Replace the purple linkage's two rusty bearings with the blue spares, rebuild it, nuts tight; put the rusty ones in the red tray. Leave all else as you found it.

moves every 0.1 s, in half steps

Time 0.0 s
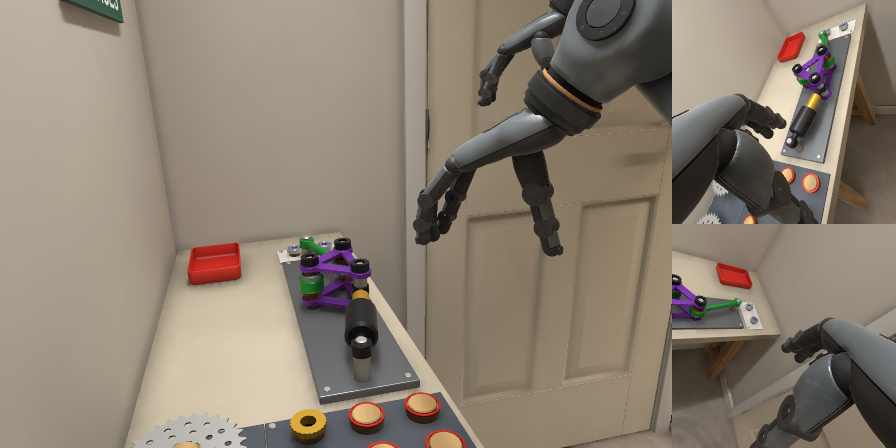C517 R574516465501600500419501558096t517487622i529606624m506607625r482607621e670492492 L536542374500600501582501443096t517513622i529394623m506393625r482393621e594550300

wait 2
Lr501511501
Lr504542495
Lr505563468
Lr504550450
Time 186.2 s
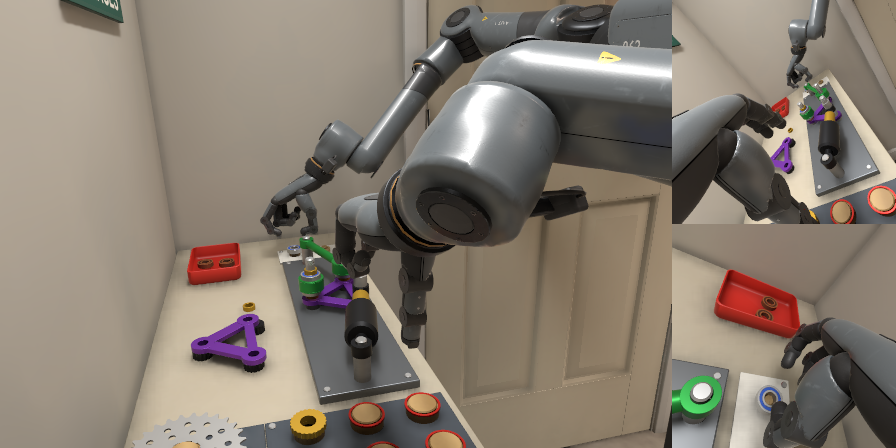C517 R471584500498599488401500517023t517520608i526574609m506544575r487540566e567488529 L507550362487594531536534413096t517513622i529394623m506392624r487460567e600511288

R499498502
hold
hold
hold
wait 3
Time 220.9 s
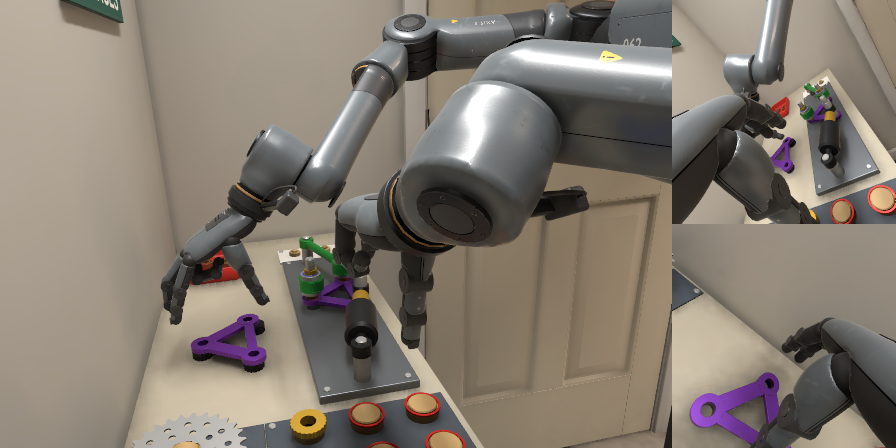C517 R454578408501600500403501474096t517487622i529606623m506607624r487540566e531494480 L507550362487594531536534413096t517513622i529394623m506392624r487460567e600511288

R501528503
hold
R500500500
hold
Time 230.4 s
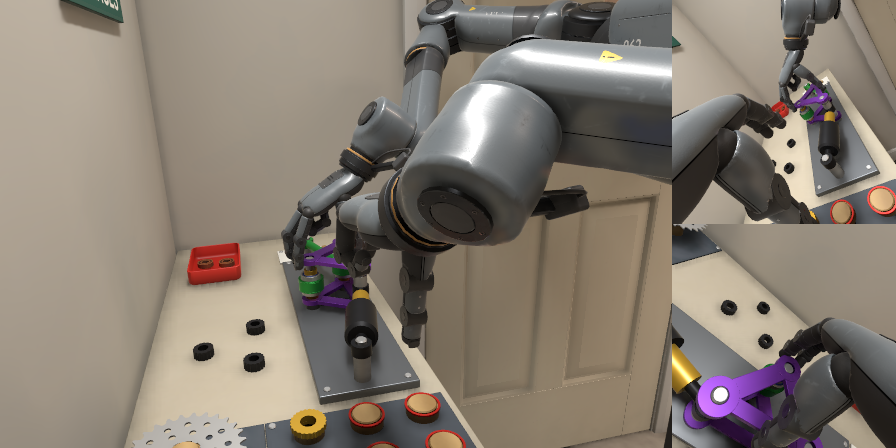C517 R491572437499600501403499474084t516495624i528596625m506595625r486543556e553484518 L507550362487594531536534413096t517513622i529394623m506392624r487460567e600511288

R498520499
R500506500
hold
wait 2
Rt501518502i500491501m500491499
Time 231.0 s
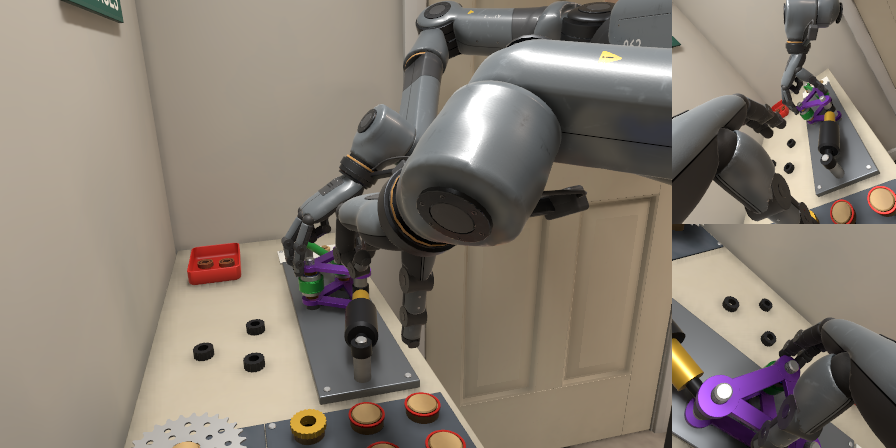C517 R491574437499600501404499474084t516495624i528596625m506595625r486543556e552486517 L507550362487594531536534413096t517513622i529394623m506392624r487460567e600511288

Rt501509502i500496501m500496500
R500496500t500499500i500501500m500500501
Rm500501500
R501494498t500499500i500501500m500501500
R501482498t500499500i500502500m500502500
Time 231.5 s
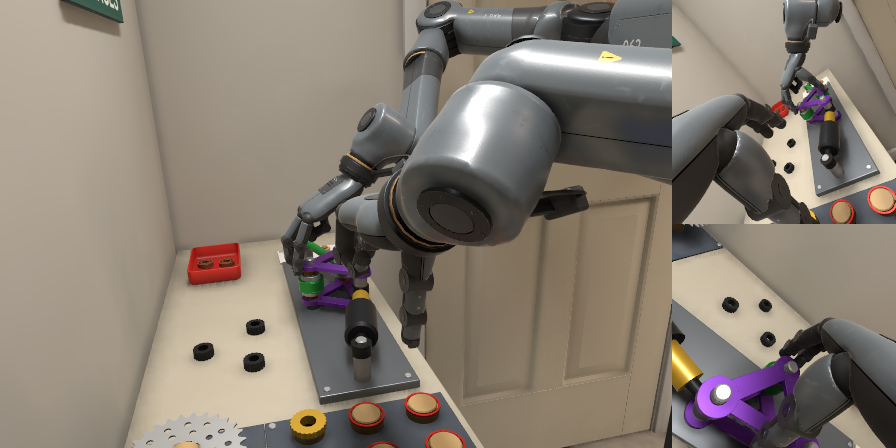C517 R491573437499600501404499474088t516492623i528598625m506597625r486543556e552485517 L507550362487594531536534413096t517513622i529394623m506392624r487460567e600511288

R500470500t500498500i500503500m500503500
R502470501t500495499i501506499m500510500r500498504
R502474501i501505499r500499505
R500484500i500504499r500499505
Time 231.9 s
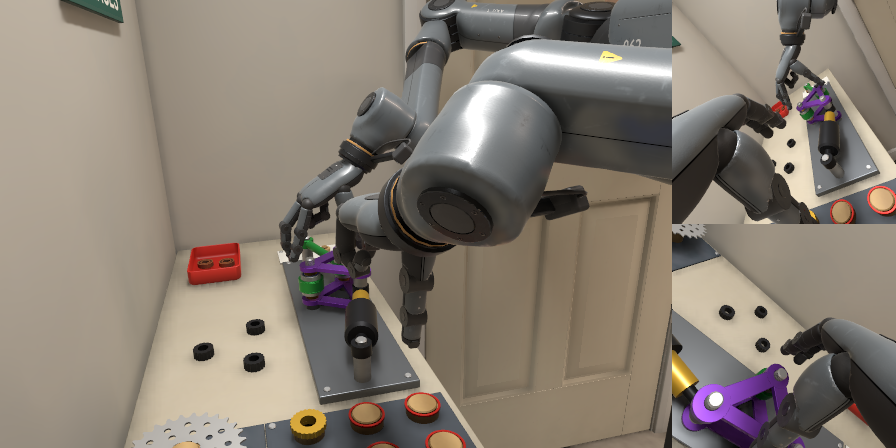C517 R491567437499600501404499474096t516489622i529603624m506605625r487542559e554482518 L507550362487594531536534413096t517513622i529394623m506392624r487460567e600511288

Rr500499506
hold
Rr500499504
Ri500502499
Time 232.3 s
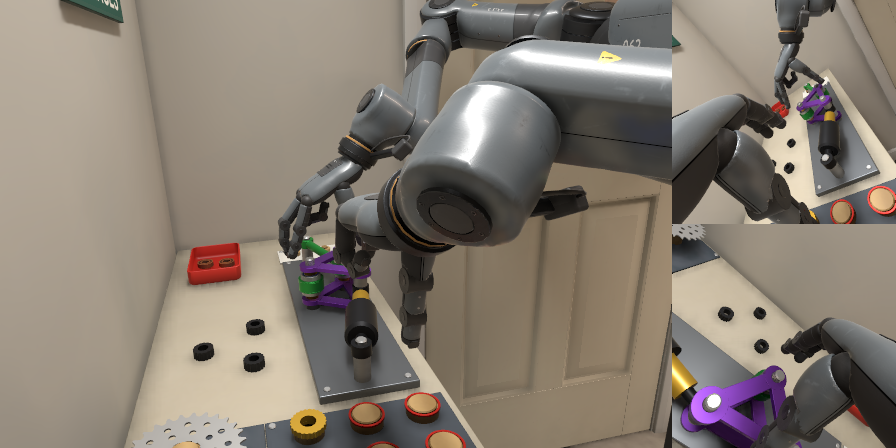C517 R491566437499600501404499474096t516487622i529604624m506607625r487540566e554482518 L507550362487594531536534413096t517513622i529394623m506392624r487460567e600511288

hold
hold
hold
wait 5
R483498475t501504501i500498500m500496499e476494477
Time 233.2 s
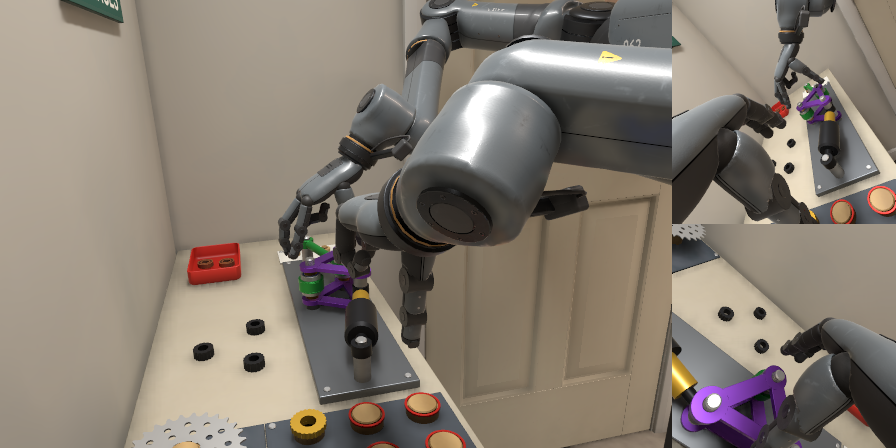C517 R491566437499600501404499474096t516487622i529602625m506607625r487540566e554482518 L507550362487594531536534413096t517513622i529394623m506392624r487460567e600511288

R465496446500502500500t500510502i499492500m500490500
R447494424500504500500t500510502i499490500m500489500
R438494408500504500500t500512501m500488500
R433490402500504500500t500511500i499493499m500489500e440508408
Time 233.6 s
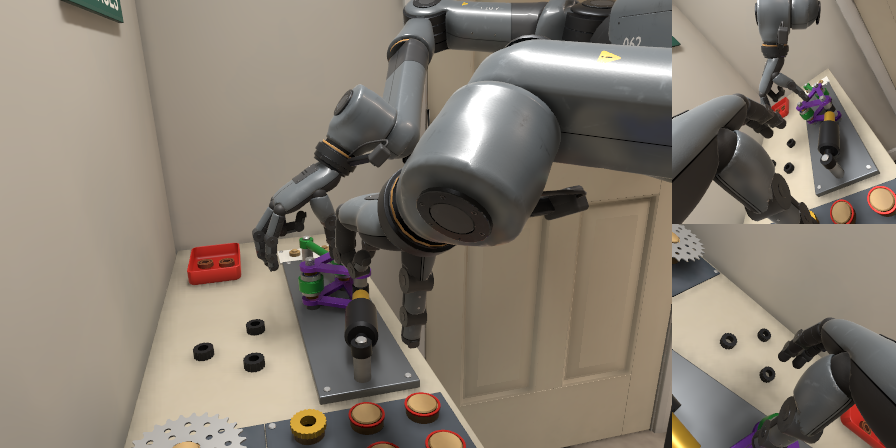C517 R481565422500600501403500476078t517499624i528591625m506595625r487540566e542483504 L507550362487594531536534413096t517513622i529394623m506392624r487460567e600511288

R433492402498504499500t500509500i499491500m500488500e447508400
R435504405498504499500t500509500i499490500m500488500e456516399
R442524413t500509500i499490500m500489500
R463560446499502502500t500508500i500496500m500495500
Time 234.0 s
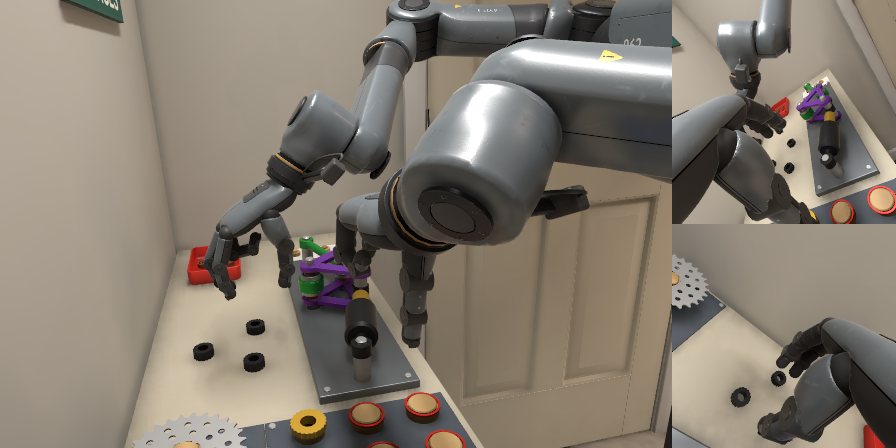C517 R467567400501600500402501478052t517511624i527580625m506580625r487540566e532487482 L507550362487594531536534413096t517513622i529394623m506392624r487460567e600511288

R487590481t500497500m500499500
R497586501t500503499i500496499m500496499r500500499e497554484
R500564506t500500499i500498500m500498500r500500501e499534489
R501534503t500504500
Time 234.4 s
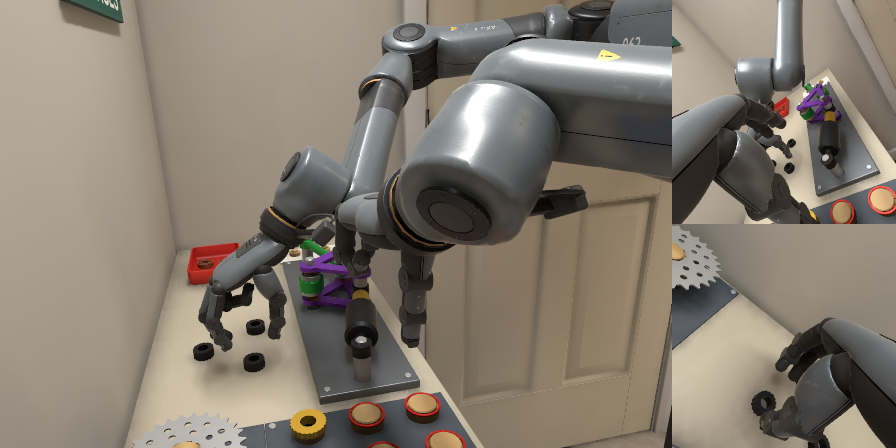C517 R465584398501600500402501479045t517514624i526576625m506575624r487540566e531498476 L507550362487594531536534413096t517513622i529394623m506392624r487460567e600511288

Rt500504500i500498500m500499500r500500501
Rt501512499i500494499m500495499r500500497
Rt500502500i500499500m500499500r500500499
Ri500502500m500502500
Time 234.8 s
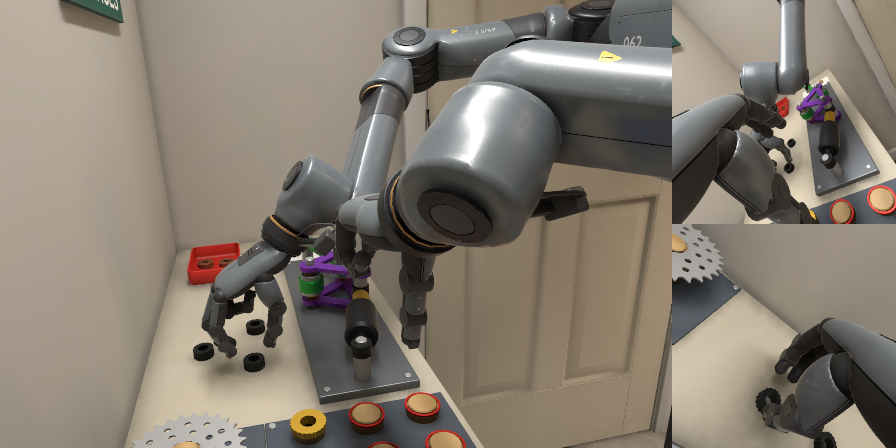C517 R466585398500600500402500479034t517522623i526573624m506573624r487540565e531498476 L507550362487594531536534413096t517513622i529394623m506392624r487460567e600511288

hold
Rr500500501
Rt500499500
hold
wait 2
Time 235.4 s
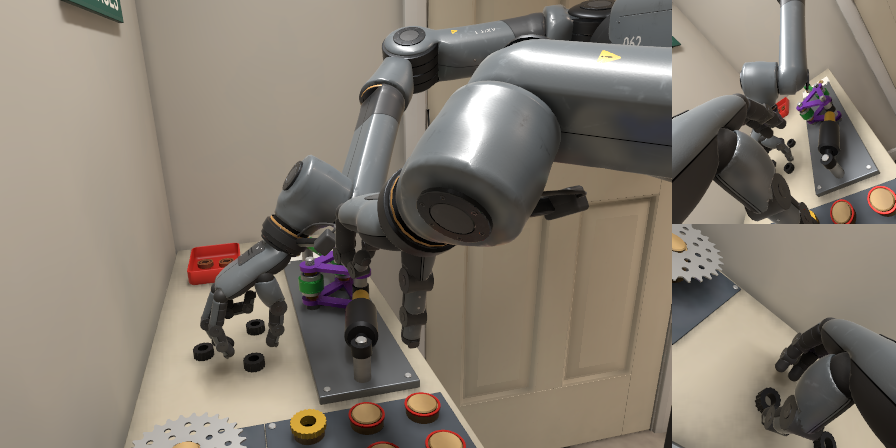C517 R466585398500600500402500479041t517518624i526576625m506576624r487540567e531498476 L507550362487594531536534413096t517513622i529394623m506392624r487460567e600511288

R499516502 Le501510498
R497532501
R499534502
R497522501
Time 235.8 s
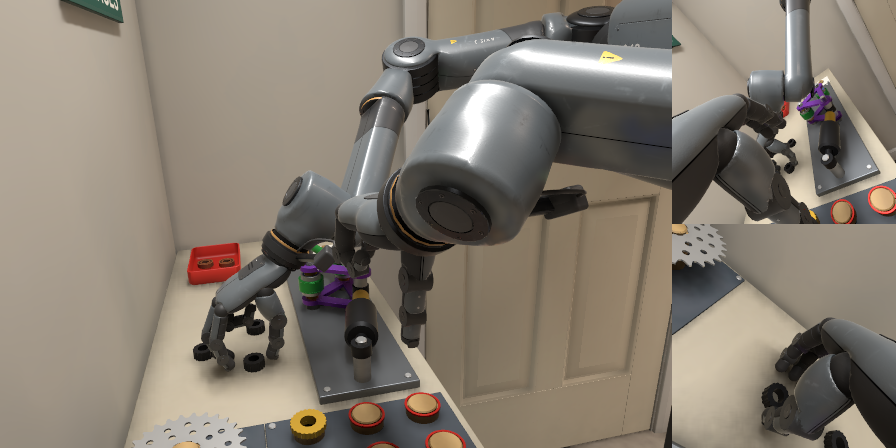C517 R465591398500600500402500479041t517518624i526576625m506576624r487540567e531503476 L507550362487594531536534413096t517513622i529394623m506392624r487460567e600512288

R502514501
R502504501
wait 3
Rt500499500
Rt500504500i500496500m500496500
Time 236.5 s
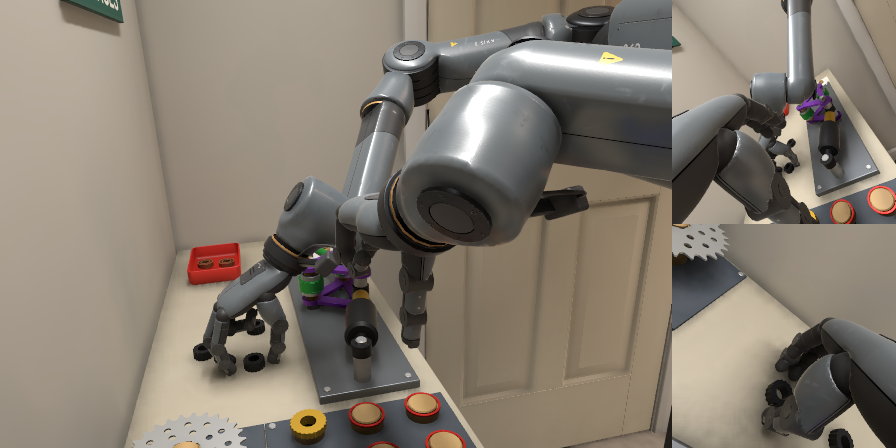C517 R465592398500600500402500479041t517518624i526576625m506576624r487540567e531504475 L507550362487594531536534413096t517513622i529394623m506392624r487460567e600512288

Rt500505500i500495500m500495500
Rt500505500m500495500
Rt500505500i500495500m500495500
Rt500504500i500495500m500495500
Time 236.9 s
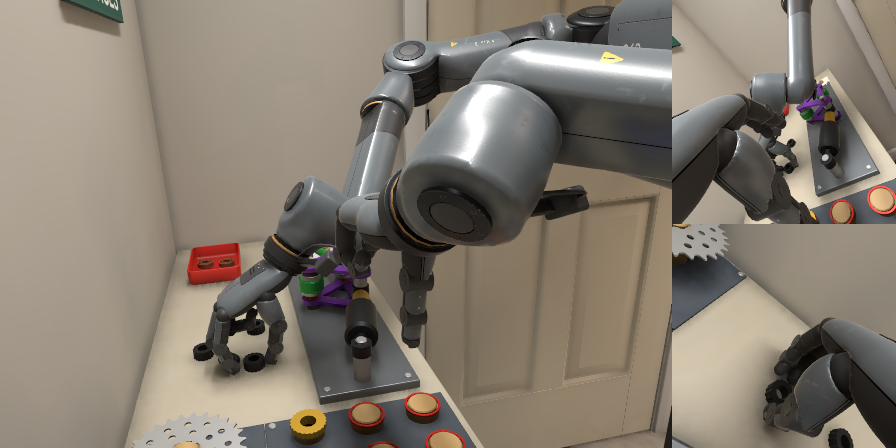C517 R465592398500600500402500479031t517522624i526570625m506570624r487540567e531504475 L507550362487594531536534413096t517513622i529394623m506392624r487460567e600512288

Rt500505500i500495500m500495500
Rt500505500i500495500m500495500
Rt500505500i500495500m500495500
Rt500500499i500495500m500501500
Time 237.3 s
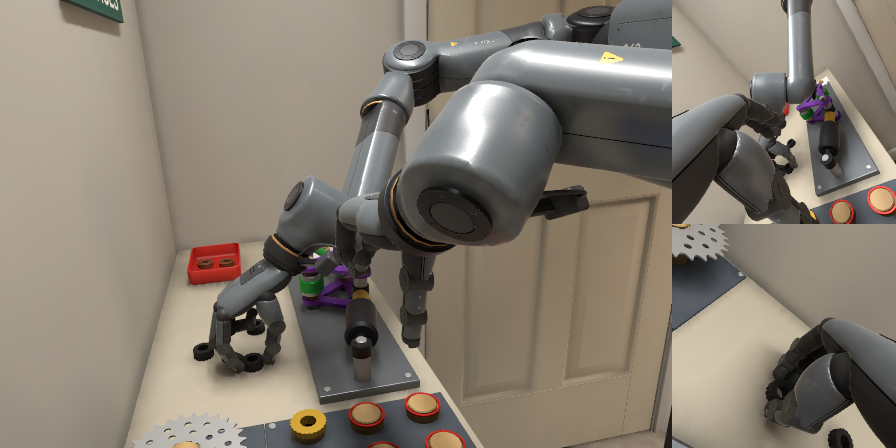C517 R465592398500600500402500479023t517525624i525565625m506565625r487540567e531504475 L507550362487594531536534413096t517513622i529394623m506392624r487460567e600512288

Rt500506498i500498499m500498499
Rt501513497i500497499m500495498r500500497
Rt501514497i500497498
Ri500495498r500500497
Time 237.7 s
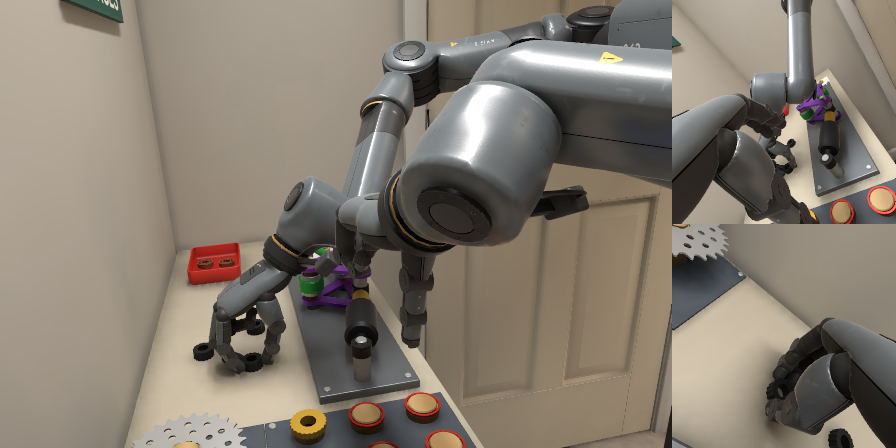C517 R465592398500600500402500479021t517527623i525564625m506565625r487540564e531504475 L507550362487594531536534413096t517513622i529394623m506392624r487460567e600512288

Rt501511498m500494498r500500497
Rr500500497
Rr500500497
hold
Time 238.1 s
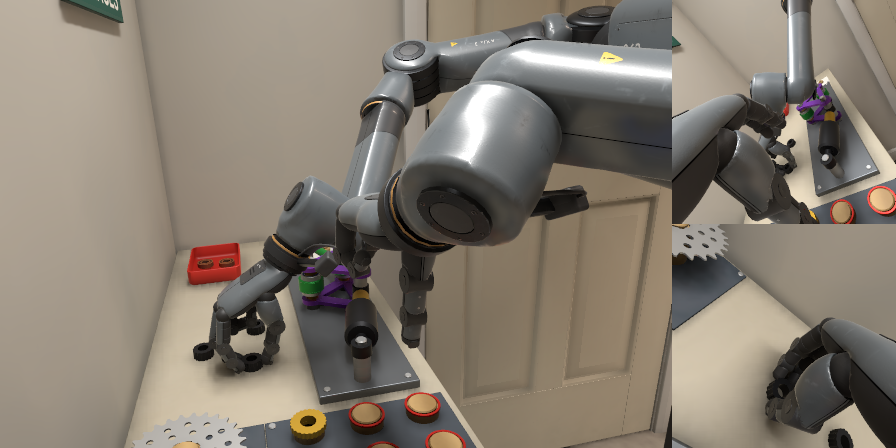C517 R465592398500600500402500479021t517527624i525564624m506565625r487540561e531504475 L507550362487594531536534413096t517513622i529394623m506392624r487460567e600512288

Rt501511497r500500497
hold
R500486500
R500456500r500501499
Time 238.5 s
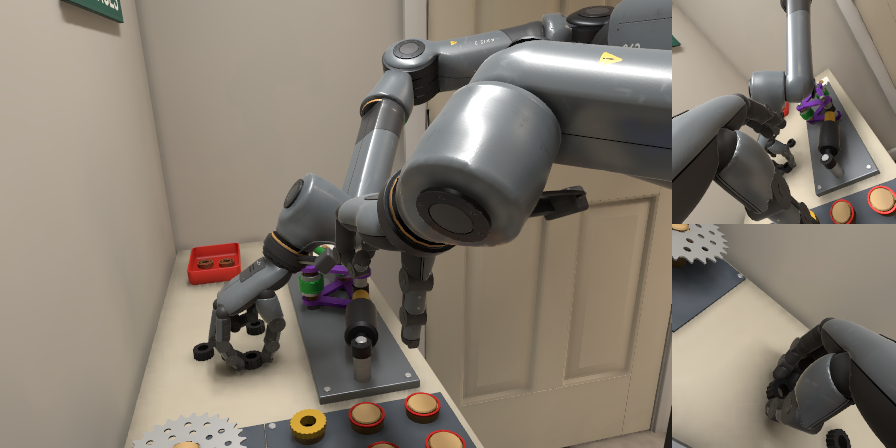C517 R465590398500600500402500479021t517527623i525564624m506565625r487540558e531503476 L507550362487594531536534413096t517513622i529394623m506392624r487460567e600512288

R500424500e498448512
R502402501e503436518
R502402501t501512497r500501499e504442518
R500424500t501513497i499494499m500493498e504458512
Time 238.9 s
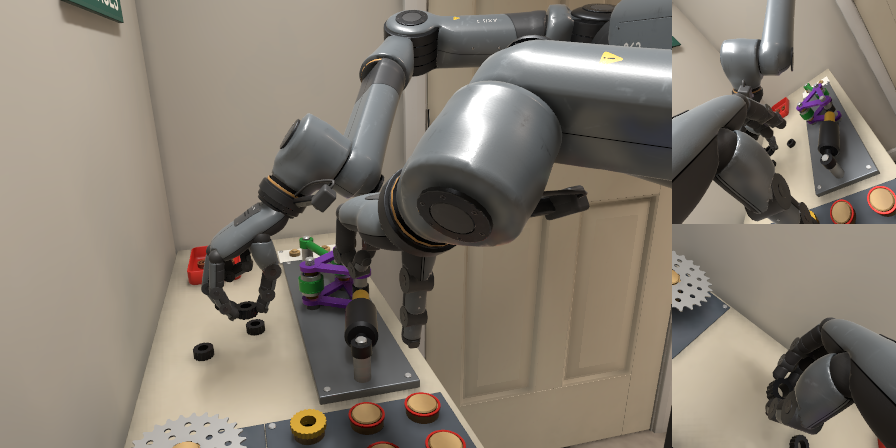C517 R465570398500600500402500479021t517527623i525564624m506565625r487542557e531492480 L507550362487594531536534413096t517513622i529394623m506392624r487460567e600512288

R510452508500486500500t502514496m500492497r500501499e508464521
R529478520500460500500i499493498e516476552
R542490531501444498500t502515496r500501500e523478564
R547492535500438500500t501515496i499492498e526474561
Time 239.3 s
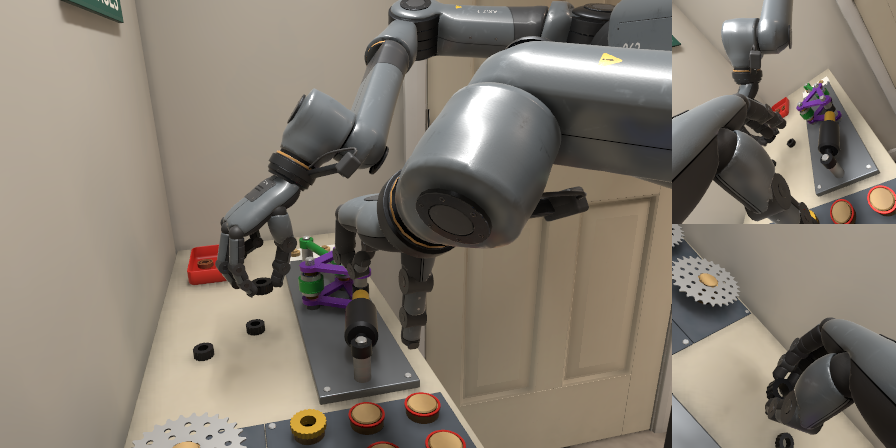C517 R472565403500600500414500450021t517527623i525564624m506565625r486543556e534485489 L507550362487594531536534413096t517513622i529394623m506392624r487460567e600512288

R549494535500436500500
R550500533501434498500
R550504533501434498500e523450520
R546504534499438497500e520464517
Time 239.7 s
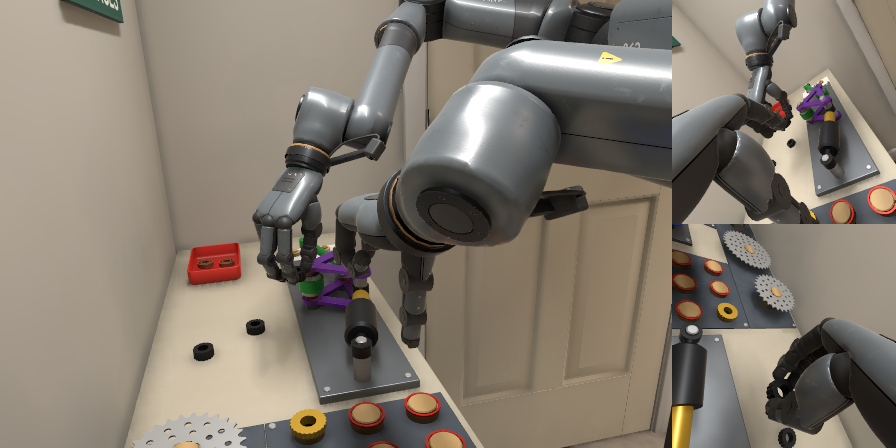C517 R483565411500600501448500415021t517527623i525564625m506565625r486543557e540477498 L507550362487594531536534413096t517513622i529394623m506392624r487460567e600512288

R542502531498442499500e516510533
R547502530500440500500e517552550
R553502537501430498500e517570550
R558502542501422498500
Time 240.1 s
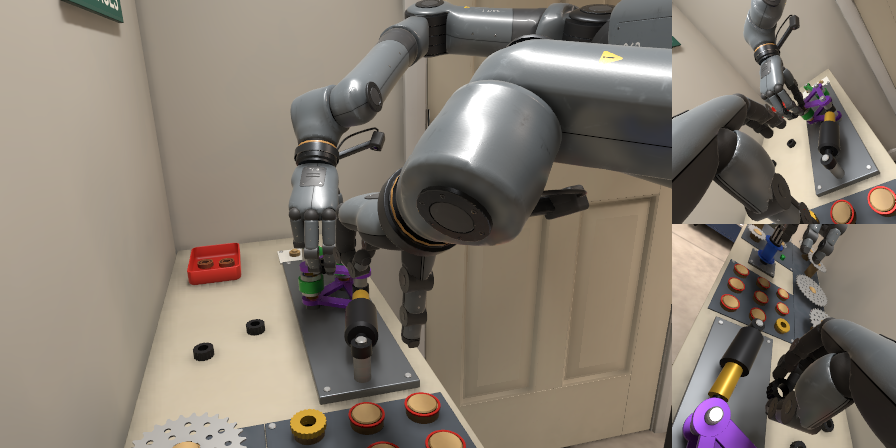C517 R493565419499600500494500400021t517527623i525564625m506565625r486543557e544485507 L507550362487594531536534413096t517513622i529394623m506392624r487460567e600512288

R556502540501422498500
R552502534501430498500
R541502528501446498500
R527502521501462498500
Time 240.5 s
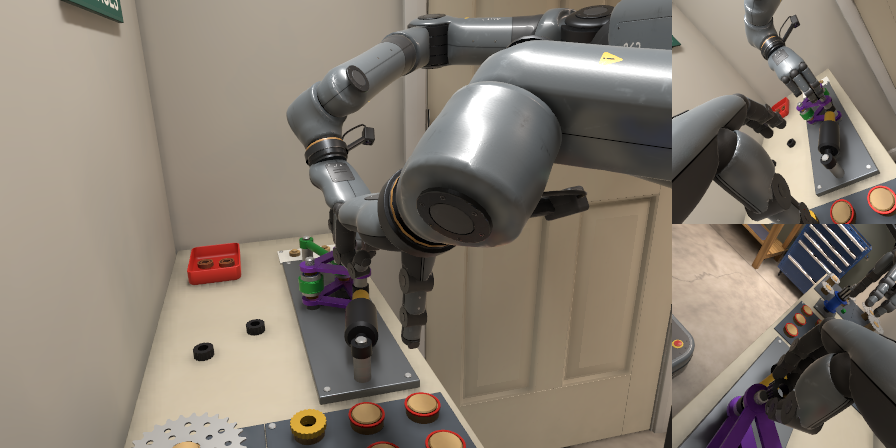C517 R503565426499600500539500408021t517527623i525564625m506565625r486543557e546491511 L507550362487594531536534413096t517513622i529394623m506392624r487460567e600512288

R513502511501480498500e499498497
Rt501512497i500494498m500493497
Rt501510498m500494498
Ri500495499
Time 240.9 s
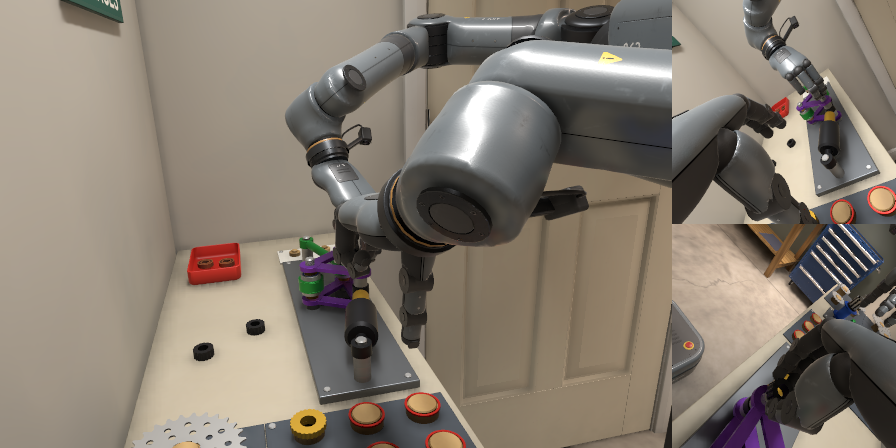C517 R504566427500600500544500410021t517527624i525564624m506565624r486543557e545490510 L507550362487594531536534413096t517513622i529394623m506392624r487460567e600512288

hold
hold
hold
hold
R500500500
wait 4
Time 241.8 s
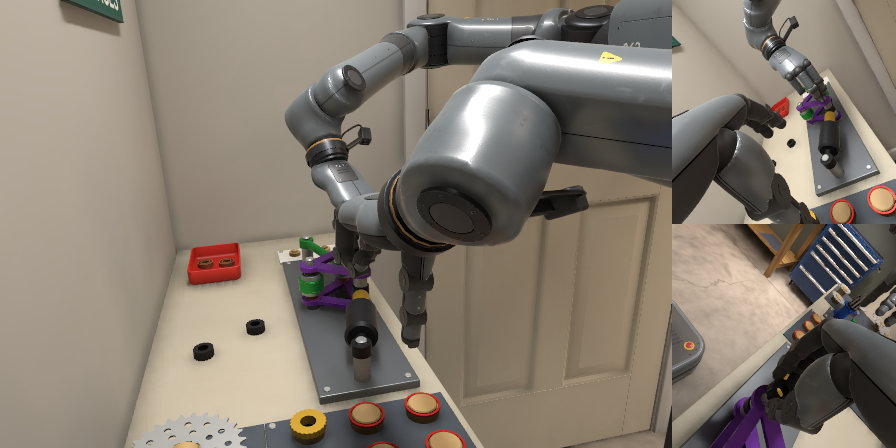C517 R504566427500600500544500410021t517527624i525564625m506565625r486543557e545490510 L507550362487594531536534413096t517513622i529394623m506392624r487460567e600512288

R501504503504500499500
R503506505507500498500
R501508504
R501508503504500499500
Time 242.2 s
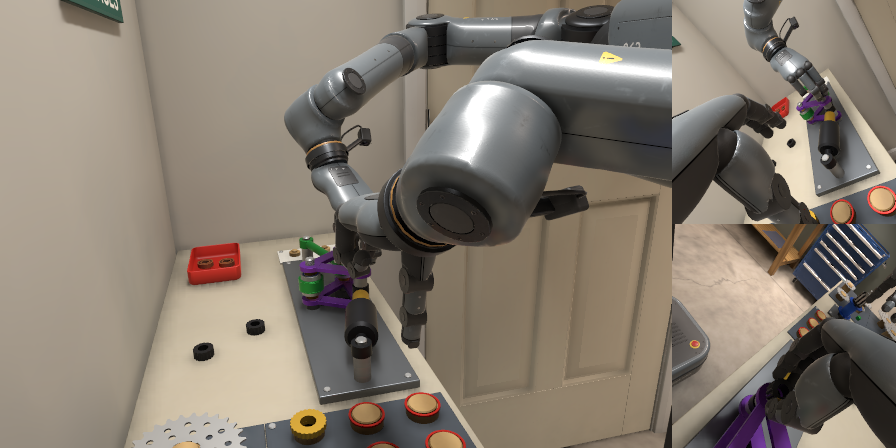C517 R504567428501600504544503410021t517527624i525564625m506565625r486543557e545491510 L507550362487594531536534413096t517513622i529394623m506392624r487460567e600512288

R501510503
R500508500
Rt501511497i500495498
Rt501513497i500494498
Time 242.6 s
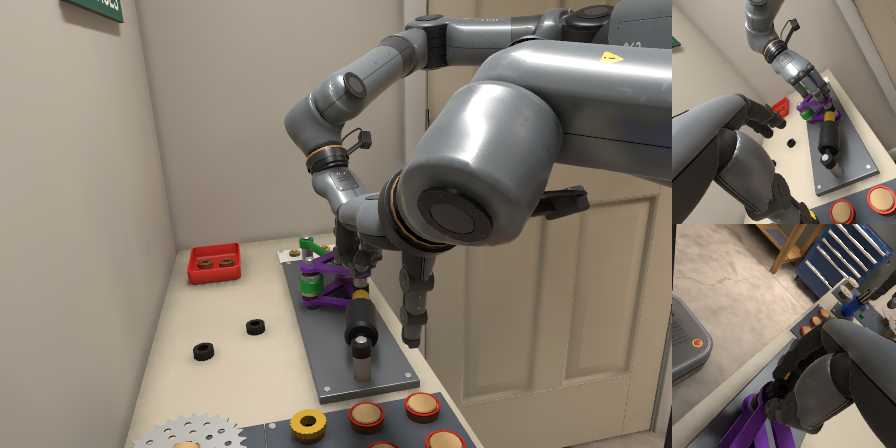C517 R504568428501600505544504411021t517527624i525564625m506565625r486543557e544491509 L507550362487594531536534413096t517513622i529394623m506392624r487460567e600512288

hold
R501500503t501512497m500493497
hold
Rt501513497
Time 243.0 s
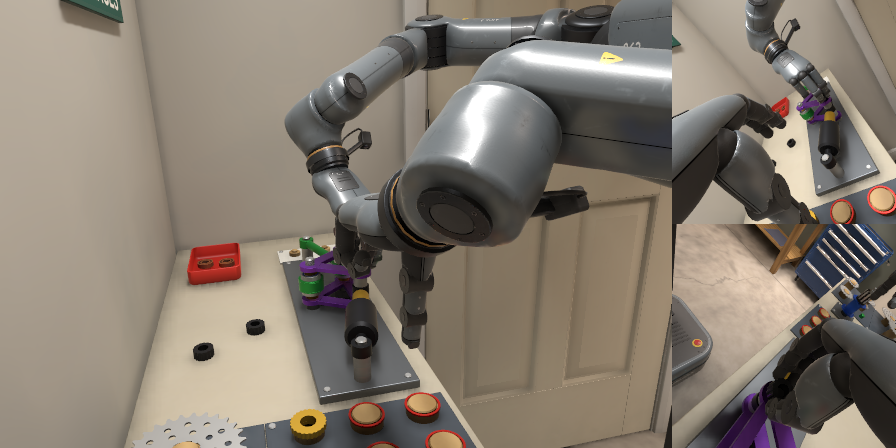C517 R504569428501600505544504411021t517527624i525564624m506565624r486543557e544491509 L507550362487594531536534413096t517513622i529394623m506392624r487460567e600512288

Rt501514496i499493498m500492497
R499502502
R500504500500510500500t501515496
R500506500500540500500i499492498
R500504500500570500500
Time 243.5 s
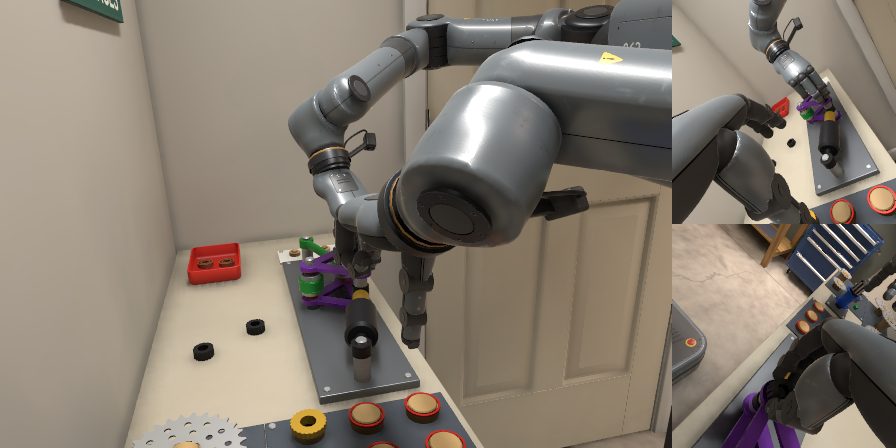C517 R504569427502600505532504405021t517527623i525564624m506565624r486543557e546490511 L507550362487594531536534413096t517513622i529394623m506392624r487460567e600512288

R499504502500582500500e532464530
R497506501500580500500
R497506501500574500500
R497504501500568500500e523496520
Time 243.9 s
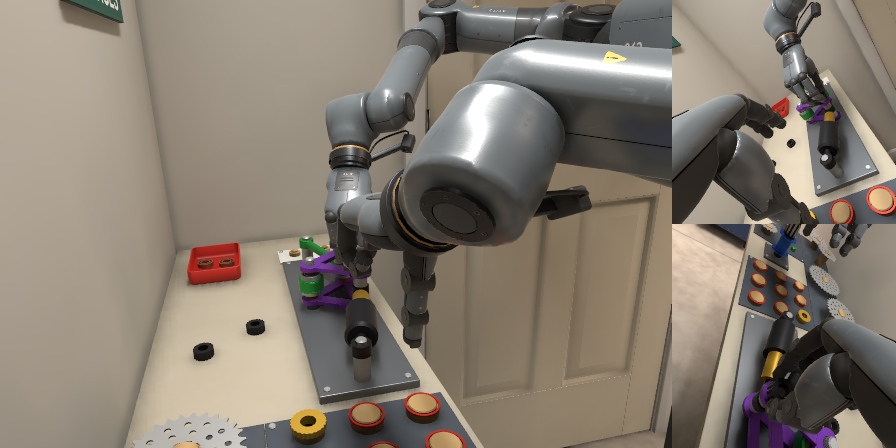C517 R504569427504600503474504404021t516527623i525564625m506565624r486543557e553483517 L507550361487594531536534413096t517513622i529394623m506392624r487460567e600512288

R497506501500566500500e520530523
R497506501500572500500e519556525
R497504501500578500500
R497504501500582500500
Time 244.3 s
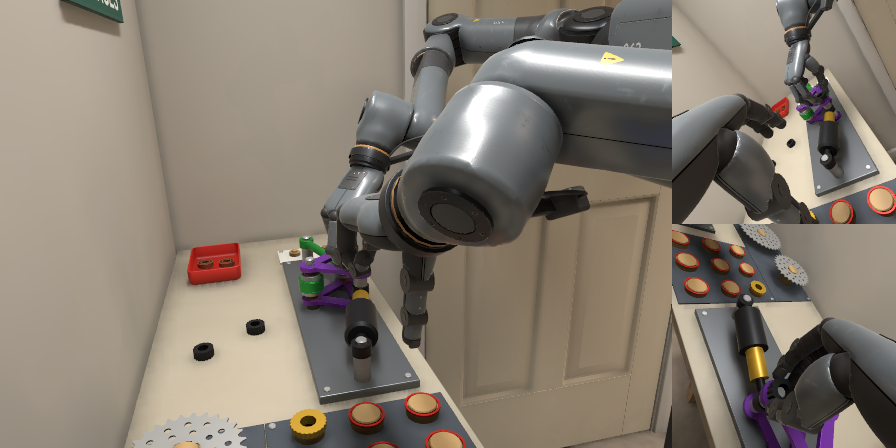C517 R504569427505600501428504430021t516527623i525563624m506565624r486543557e556492522 L507550362487594531536534413096t517513622i529394623m506392624r487460567e600512288

R497504501499580502500
R497504503499552502500
hold
R497504501
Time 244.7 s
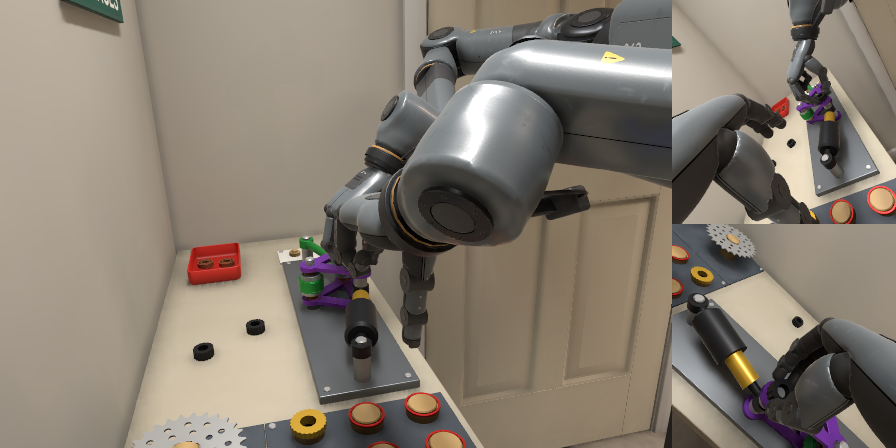C517 R504569427504600498408503462021t516527624i525563624m506564624r486543557e555497521 L507550362487594531536534413096t517513622i529394623m506392624r487460567e600512288

hold
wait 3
Rt503516496m500493498
hold
hold
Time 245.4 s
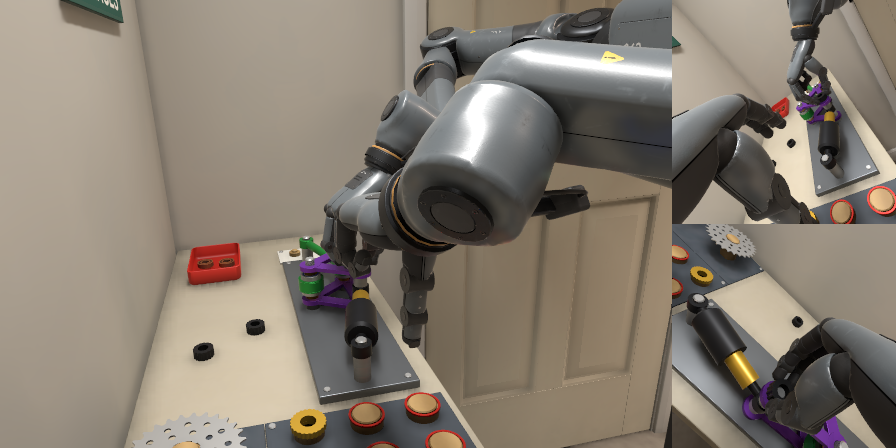C517 R504569427504600498408503462021t517527624i525563624m506564624r486543557e555497521 L507550362487594531536534413096t517513622i529394623m506392624r487460567e600512288

hold
hold
hold
R500500500500500500500
hold
hold
hold
R500500500
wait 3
Rt501512497i500495498m500495498
Rt500504499i500498499m500498499
Rt500499500i500501500m500501500
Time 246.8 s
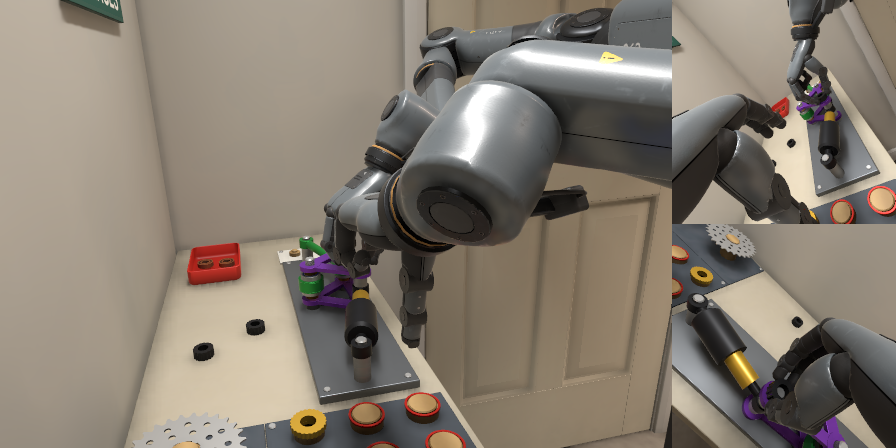C517 R504569427504600498408503462023t517525624i525564624m506565624r486543557e555497521 L507550362487594531536534413096t517513622i529394623m506392624r487460567e600512288

Rt500499500i500501500m500501500
Rt500499500i500502500m500502500
Rt500498500i500502500m500502500
Rt500495500i501507500m500506500r500499502
Rt500492500i501510500m500509500r500499505
Rt500494500r500498506
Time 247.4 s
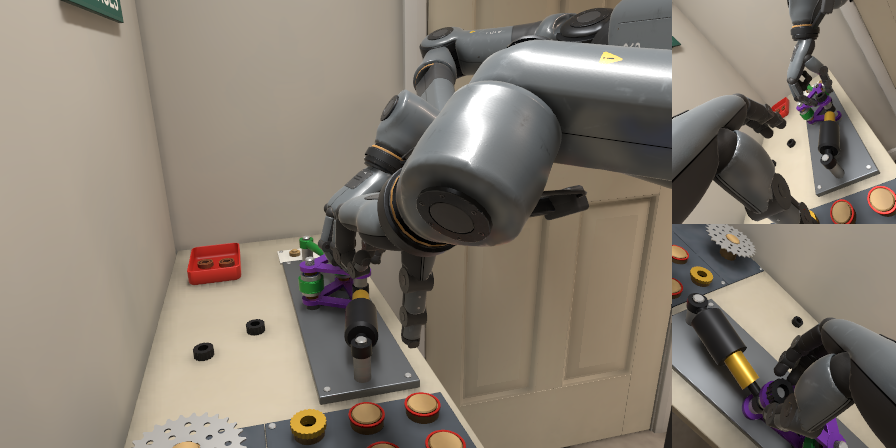C517 R504569427504600498408503462035t517520624i526571624m506572624r487542559e555497521 L507550362487594531536534413096t517513622i529394623m506392624r487460567e600512288

Rt500497500r500498506
Rr500499505
hold
Rr500500502
